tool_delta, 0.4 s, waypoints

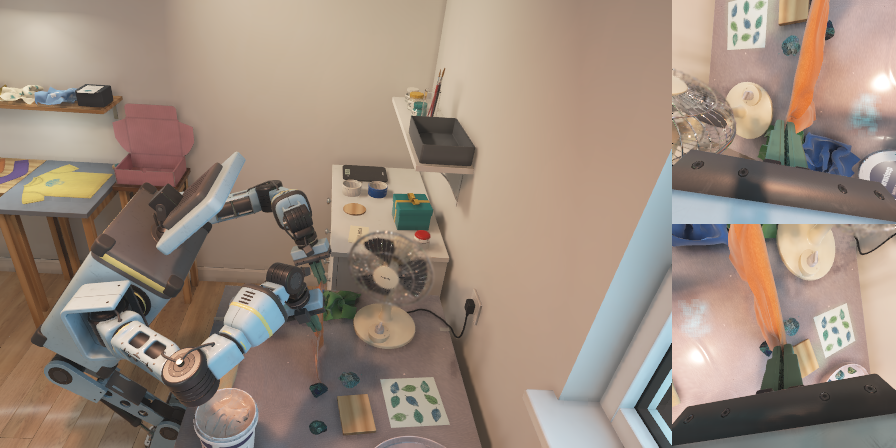R 0 917 973, 39 90 17, 92 -39 -3, 3. L 11 907 1168, 38 90 -20, -92 39 4, 2. Base. Camera 1129, 3 52 86, 100 -6 0

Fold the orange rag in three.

R494483475501500500501 L515517479499500500501 B500500500
